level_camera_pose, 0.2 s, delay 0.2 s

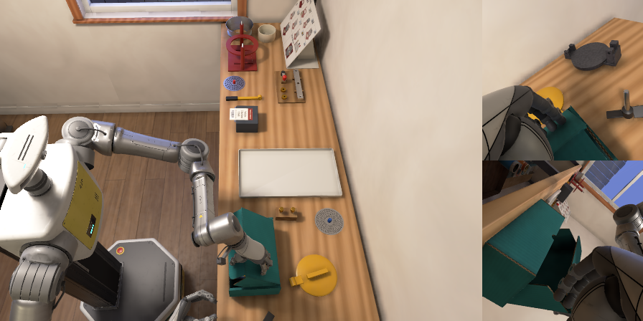R -94 1191 201, 100 -7 4, -4 -9 99, 29, tips 15 28 134, 24 73 135, 7 73 135, -12 75 132. L 24 1136 322, -17 98 -12, -98 -15 13, 89, tips 10 3 134, 25 -102 136, 7 -102 136, -12 -99 131. Base. Camera 2194, 0 83 55, 100 0 0
R477798300600493504496491599029t500500500i500500500m500500500r500500500 L506784331483598488402485513089t500500500i500500500m500500500r500500500 B500500500

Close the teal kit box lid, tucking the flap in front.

L507785331482598489402484513074t500493501i499503500m500502500
